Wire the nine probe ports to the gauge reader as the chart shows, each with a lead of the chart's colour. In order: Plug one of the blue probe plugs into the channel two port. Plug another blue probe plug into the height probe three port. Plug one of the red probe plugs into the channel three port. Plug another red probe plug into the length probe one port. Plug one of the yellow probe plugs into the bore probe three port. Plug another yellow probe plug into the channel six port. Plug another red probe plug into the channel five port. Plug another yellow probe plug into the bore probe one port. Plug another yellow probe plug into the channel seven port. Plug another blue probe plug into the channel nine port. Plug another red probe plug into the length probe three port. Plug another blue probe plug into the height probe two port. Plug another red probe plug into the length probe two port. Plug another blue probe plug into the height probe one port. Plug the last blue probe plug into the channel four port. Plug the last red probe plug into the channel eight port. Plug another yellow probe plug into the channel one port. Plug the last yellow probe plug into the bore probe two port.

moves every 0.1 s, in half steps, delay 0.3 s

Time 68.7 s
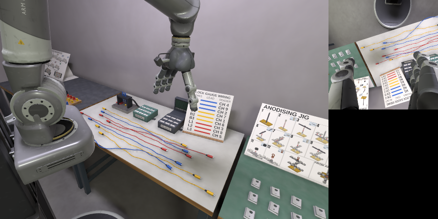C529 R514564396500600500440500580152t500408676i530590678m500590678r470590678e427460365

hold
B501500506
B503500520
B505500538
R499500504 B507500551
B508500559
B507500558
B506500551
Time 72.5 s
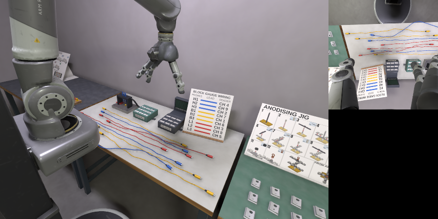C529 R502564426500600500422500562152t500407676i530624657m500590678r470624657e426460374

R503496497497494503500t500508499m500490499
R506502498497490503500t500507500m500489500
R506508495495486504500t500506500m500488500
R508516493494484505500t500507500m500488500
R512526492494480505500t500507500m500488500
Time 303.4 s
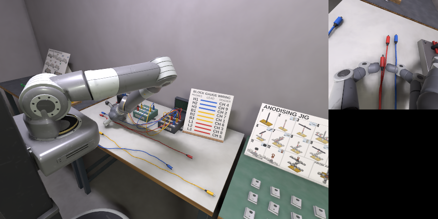C529 R413662502444568547545478586011t500480658i530625657m500515660r470625657e499548414

Rt500500499m500499500
Rt500504497i500497503m500493495r500497503
Rt500509494i500493506m500485490r500493506
Rt500513492i500493506m500480486
Ri500492506r500493506
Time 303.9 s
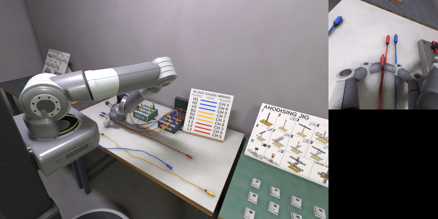C529 R413662502444568547545478586005t500483659i530625657m500511661r470625657e499548414

Rt500514492i500492506m500479487r500492506
R500494497i500492506
R506478495i500492505r500492506
R513456494496500498500t500515490i500492505r500492506
R523436493492498491500t500513491i500492505m500485491r500492505
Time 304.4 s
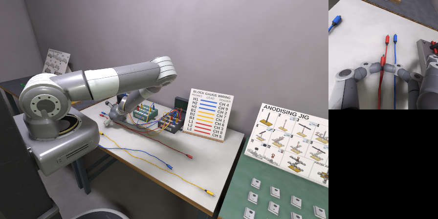C529 R413662502444568548545477586005t500483659i530615665m500511660r470622659e499548414

R523440493492498491500t500511492i500492505m500489494r500492505
R510468497496500495500t500512492i500494503m500487493r500492505
R503492500499500498500m500488493r500492505
Rt500509494i500498501m500493496r500492505
Ri500497501r500492504
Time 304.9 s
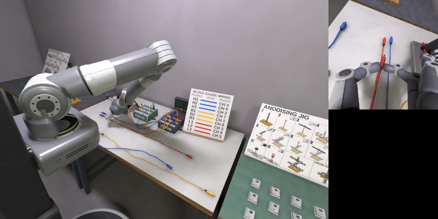C529 R418649500447572545544478587004t500482660i530601674m500509659r470609668e497530412

Rr500491504
Rm500492496
Ri500498501r500497502
hold
hold
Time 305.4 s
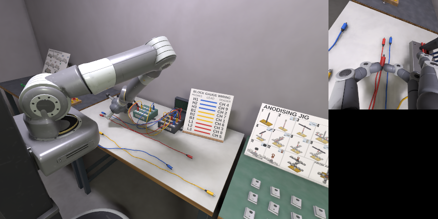C529 R418649500448573544544479587005t500482659i530596676m500510660r470597675e497530412

hold
R504494499499500498500
R526466499492500488500e479442500
R547436499486498478500e456392498
R564426501483498467500m500489494e433372502
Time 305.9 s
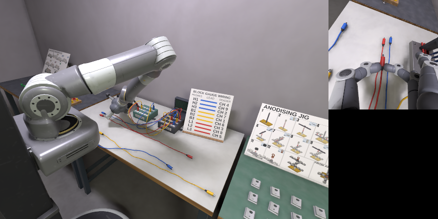C529 R418649500448573544544479587005t500483659i530594677m500511661r470595677e497530412

R575430507479498460500t500510494m500486492e417376508
R584436512475496456500t500511493m500484490e402390518
R590442513474496451500t500512492m500482489e396410526
R590452515476496447500t500514491m500480487
R591462517477496446500m500479487
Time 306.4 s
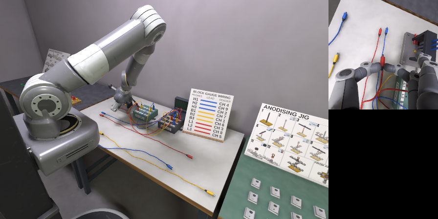C529 R435633500469590531537481591005t500483659i530594677m500511661r470595677e479499413

R591470520479494444500
R588480520480494443500
R579490519482494445500
R570498517484494448500
R559510513487494454500
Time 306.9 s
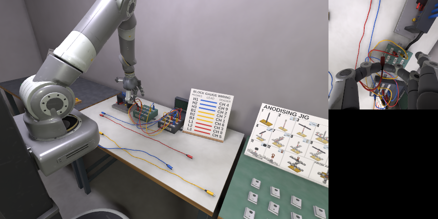C529 R458623503509599512526486596005t500483659i530594677m500511661r470595677e459489422

R543518510490494461500
R526524506494496471500
R511528504497498481500e482528531
R503522500
R502512499t500512492m500482488
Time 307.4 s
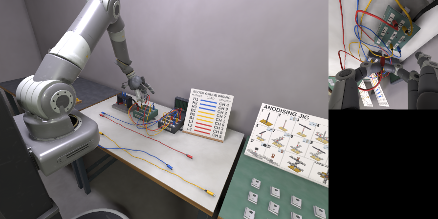C529 R476624507549587500516491598005t500483659i530594677m500511661r470595677e443494436

Rt500509494i500498500m500487492r500498500
R499502498499498498500t500507495m500490494
R500500500i500499500r500499500
R500500500500500500500i500501500r500501500
Ri500502500
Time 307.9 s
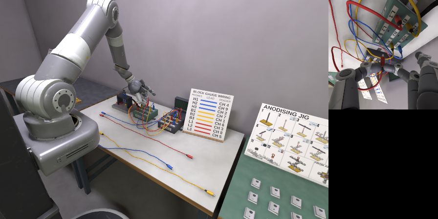C529 R478628507556583500514491599005t500483659i530593677m500511661r470593677e441498440

hold
hold
R498512501499500498500
R497528505499500496500
R497542505
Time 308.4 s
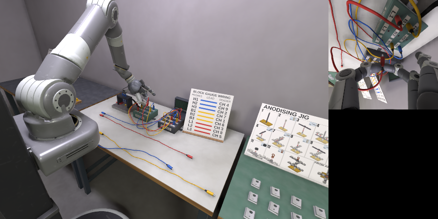C529 R478628507557582500514491599005t500483659i530594677m500511661r470594677e441498441

R500548503
R502544499
R500536500
R498526501
R500514500
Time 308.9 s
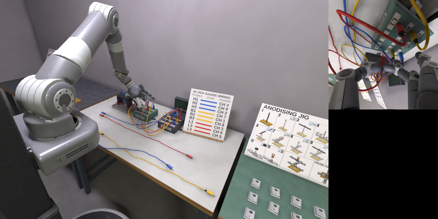C529 R478639508558581499514491599005t500483659i530594677m500511661r470594677e440506446

R500508497t500508496m500488493r500501500
R500506497i500500499
R500506500t500510494m500485491
R500506500t500511494m500483490
R499504498t500512493m500482489
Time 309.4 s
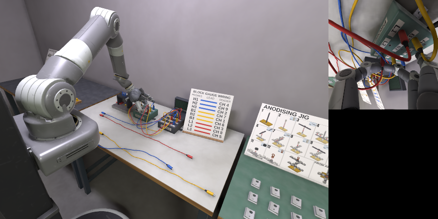C529 R477643508558581500513491599005t500483659i530595677m500511661r470594677e440509448

R497504500t500514492m500480487
Rt500515491m500478485
R498504501499500498500
hold
hold
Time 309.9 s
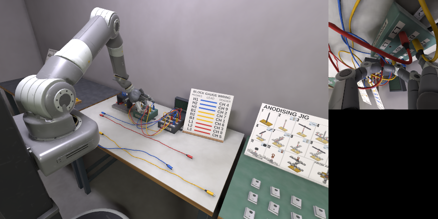C529 R477644508558581500514491599005t500483659i530595676m500511661r470595677e440509448

hold
hold
hold
R498502501500500513500
R498498501501498526500
R501496502502496530500
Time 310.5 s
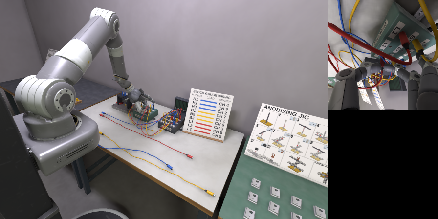C529 R477644508558581500514491599005t500483659i530595676m500511661r470595677e439509448

R500496503503498531500t500514492i500499501m500479487
R498496504503498531500t500515490m500478485
R501498504503498531500
R503498503503498531500m500477485
R504498502503498531500t500515491
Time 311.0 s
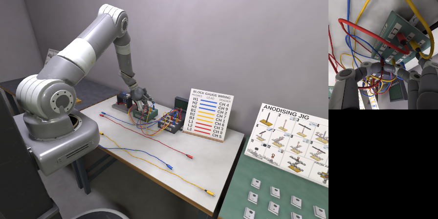C529 R476643508538593502514492599005t500483659i530594676m500511661r470595677e454506440

R504498502503498531500
R503498500503498531500
R504500499503498531500e570534461
R504500499503498531500
R504500499500498531500
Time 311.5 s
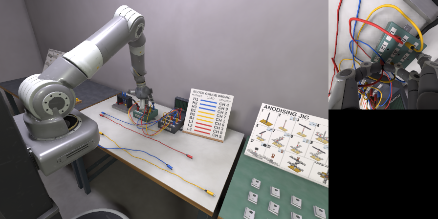C529 R476643509510599505514494599005t500483659i530594677m500511662r470595677e472509430

R503500500501500528500
R501504502503500519500
R500506500t500514491m500479486
Rt500515491m500478486
Rt500516490m500477484
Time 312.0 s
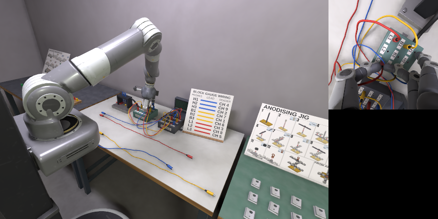C529 R476642509483598507514496599004t500483659i530594677m500511661r470595677e485519422

hold
R502504499i500501500
Rt500518489m500474482r500500499
R502508499t500521486m500470477
R500512497m500469476
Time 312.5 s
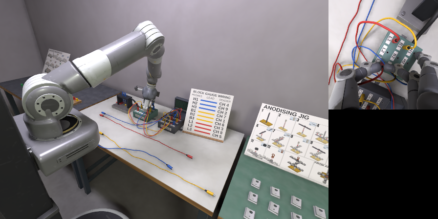C529 R476643509482598507514495599004t500483659i530594677m500511662r470595677e486519422

R500516497
R500518497
R500520497
R500524497
hold
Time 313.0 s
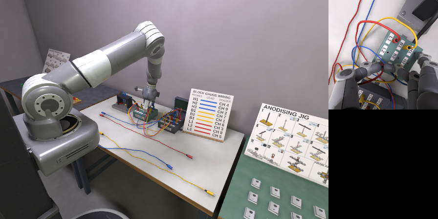C529 R476643509482598508514495599005t500483659i530595677m500511662r470595676e486520422

hold
hold
hold
R502508499
R502504499
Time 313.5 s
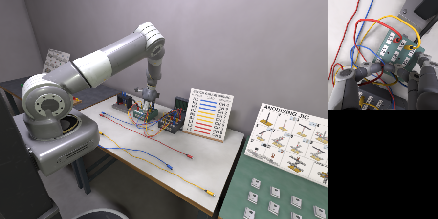C529 R476645509482598508514495599005t500483659i530595677m500511661r470595676e486521423

R500500497
R500494497
Ri500499500m500470478r500499501
Rm500469477
Rt500522485m500467475
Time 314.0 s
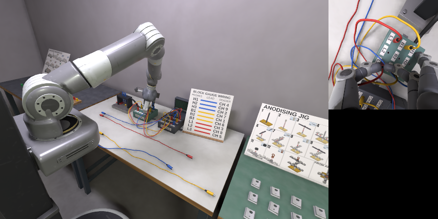C529 R476645509482598507514495599004t500484659i530595677m500511662r470595676e486520423

hold
R500496500t500521485i500501499m500468475r500501500
R500498500t500515489i500509496m500476482r500508496
R500500500t500502496i500520489m500495492r500519490
Rt500493497i500522487m500508497r500521488
Rt500492498i500522485m500511498r500516489
Rt500492499m500512500r500509493
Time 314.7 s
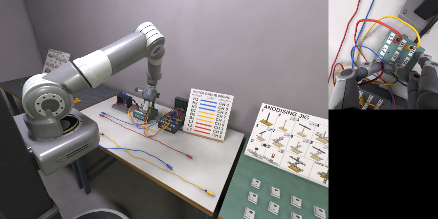C529 R476645509482598507514495599004t500484660i530599674m500511662r470599675e486520423

R499496498t500496500m500505501
R500474500t500499500r500506495
R500450500500504500500r500505496
R496436498497518497500r500505496e487454485
R487438498498536494500r500505496e471440491
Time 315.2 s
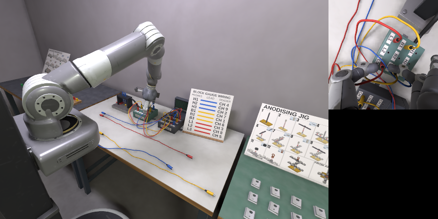C529 R476644509482598507514495599023t500476657i530624658m500522660r470617664e486520423

R474456501496554493500e434424512
R464474501494566490500e404424532
R457482505492574488500
R454488505491576489500r500501499
R454492502489576491500
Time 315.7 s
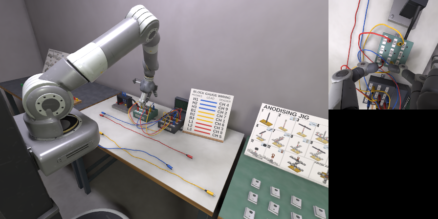C529 R473630508488599510539496592022t500476658i530624657m500522660r470623658e477505421

R450494503488576492500
R447496506488576492500
R447500506486576493500
R449500505487576498500
R449502505487576500500e464520531
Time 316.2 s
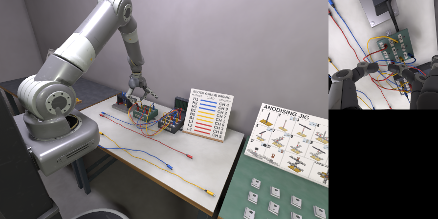C529 R461627509502600504590496543022t500476658i530624657m500522660r470625657e453495431

R447504506486576502500e471524530
R447506506485576505500e474524528
R444506506487574506500e480522523
R446508504488574508500e489520518
R447510506489576509500
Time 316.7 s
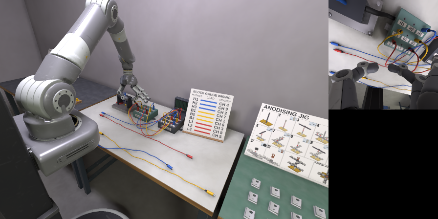C529 R447627511501599488596495472022t500476658i530624657m500522660r470625657e440498441

R446510507491576511500
R443510507495576512500
R444514506496576514500
R444516506498576513500
R443518507499576514500
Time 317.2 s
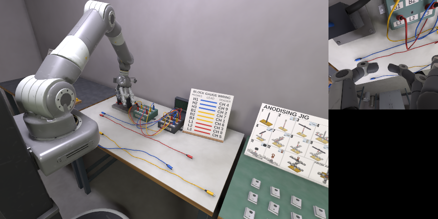C529 R431629513483597483552495415022t500476658i530624657m500522660r470625657e436503445

R441520508502574514500e504486489
R443524510503572513500
R447528511505562512500e485492497
R454532513505550509500e470498505
R462532514504530505500e466508513
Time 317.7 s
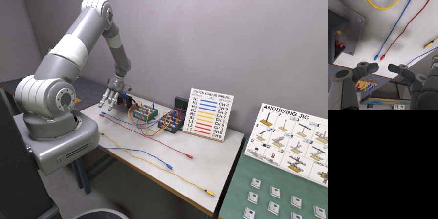C529 R414634515464593501483494402022t500476658i530624657m500522660r470625657e434501444

R472528513503510500500e467516517
R485518510e481512511
Re494504502
hold
hold
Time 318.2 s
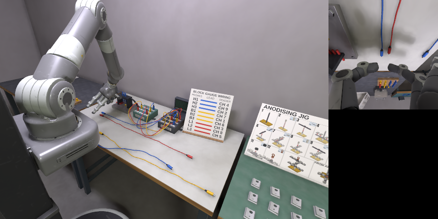C529 R402642520462591518447494416022t500476658i530624657m500522660r470625657e427502446

hold
hold
hold
R493520501502502511500
R485542505501502523500
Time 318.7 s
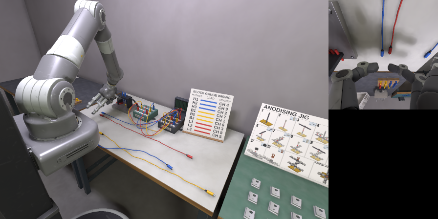C529 R402643520462591518447495415022t500476658i530624657m500522660r470625657e426502447

R488552508502504530500
R488550508505506533500
R491548505506506532500
R495546504505506527500
R497538503502504517500
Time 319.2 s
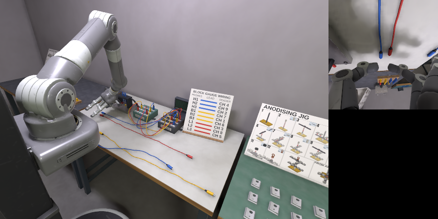C529 R398652521448583520447487416022t500476658i530624657m500522660r470625657e436511450

R497528500
R500516500
hold
R502504499
hold
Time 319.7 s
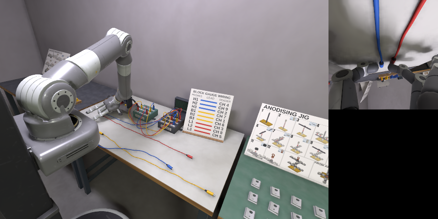C529 R397662522436573524447480418021t500476658i530624657m500521659r470625657e451528452

hold
Rt500503500m500498501
Rt500505500m500496501
hold
Rt500504500m500496501
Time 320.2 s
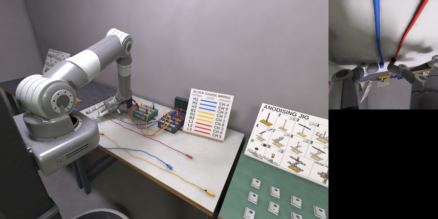C529 R397662522436573524447480418021t500476658i530624657m500520659r470625657e451528452

Rt500503500m500496500
Rt500504500m500495500
Rt500504500m500495500
Rt500504500m500495500
Rt500501499m500497499
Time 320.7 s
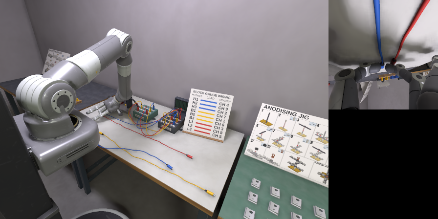C529 R397662522436573524447480418008t500482658i530624657m500513660r470625657e451529452

Rt500505496i500495504m500490493r500495504
Rt500510493i500493506m500483488r500493506
Rt500512492i500492506m500480486r500493506
Rt500514492i500492506m500479487r500492506
Ri500492506r500492506
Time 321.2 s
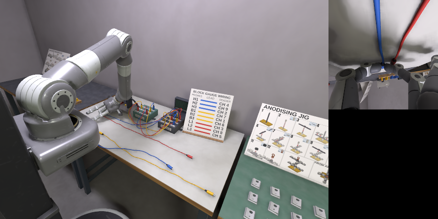C529 R397662522436573524447480418005t500483658i530621660m500512660r470621660e451529452

R500498500i500492505r500492506
R505484496500498500500i500492505r500492505
R510464494500494500500i500492505r500492505
R525444495500480497500t500513492i500492505m500481488r500493504
R539430496498464494500t500509494i500492505m500486492r500492504
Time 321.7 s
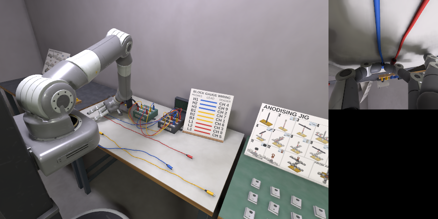C529 R397661522436573524447480418005t500483659i530608669m500511660r470609669e451527452

R550430500496452493500i500491504
R558436503497444490500t500511493i500494503m500484490r500495503
R563446506498440489500t500512492i500496502m500482489r500495502
R565454508500440487500t500513491m500480487
R563462509500440487500t500514491r500498501
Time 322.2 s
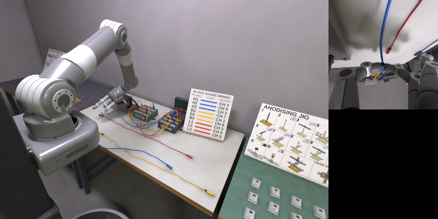C529 R407645520435576504472482406005t500483659i530597675m500511660r470599674e446520451

R563466509501440486500r500499500
R560470509503440485500
R560474509505442485500
R557478509507442486500
R557478509508440485500
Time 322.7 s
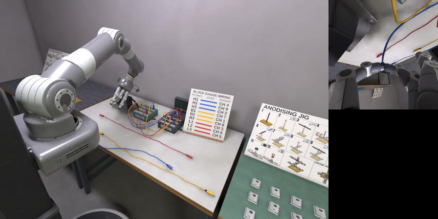C529 R425634522452584473525483405005t500483659i530595677m500511660r470594676e442527455

R556482510511442485500
R556482510514442485500
R556484507517442486500
R555486506521444487500e503438482
R553486507522446489500
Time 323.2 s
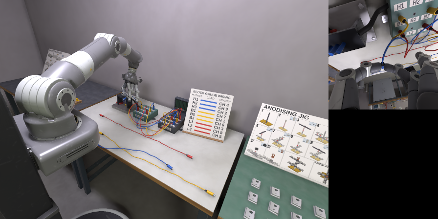C529 R441628524483591463569484430005t500483659i530595677m500511660r470594676e436533458

R553488507523446490500
R549490505528446492500
R546492505530448495500
R546492505533450498500
R548494504533450501500
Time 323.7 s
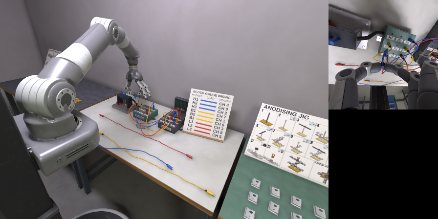C529 R457625526509598480595486472005t500483659i530595677m500511660r470594676e436517453

R545498504535452504500
R544500505536454508500
R539502503537456513500
R538504502537458516500e597500438
R534506503536464517500e601518440
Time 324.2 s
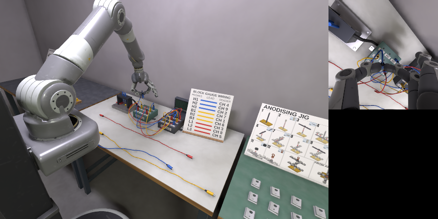C529 R469624528510598516598488516005t500483659i530595677m500511660r470594676e447500439

R528508502534468518500e613540435
R524510500530472519500e614560434
R520510502527476519500e607572437
R513512502523482517500e585570448
R507518502513490512500e556558468
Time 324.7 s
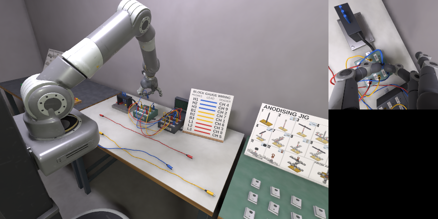C529 R477625530486588546588490547005t500483659i530595677m500511660r470594676e473502422

R503518500506496508500e531540484
R500510500t500513491m500482489
Rt500509494i500498500m500487493r500499501
Rt500507495m500491495
R500502500
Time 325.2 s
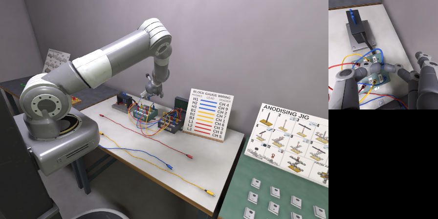C529 R479629530471579555583491556005t500483659i530595677m500511660r470594676e491517412

Ri500501500
Rm500490495r500501499
hold
hold
R501506502498498507500
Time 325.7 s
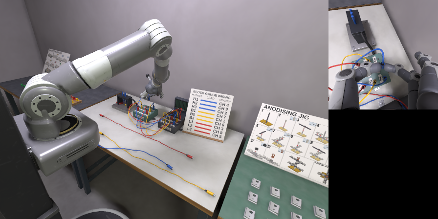C529 R479629530471578555583491555005t500484658i530594677m500512661r470593677e492517412

R503514503493498514500
R505524503493500514500
R503528503495500510500
R501536502497500505500
R501540502
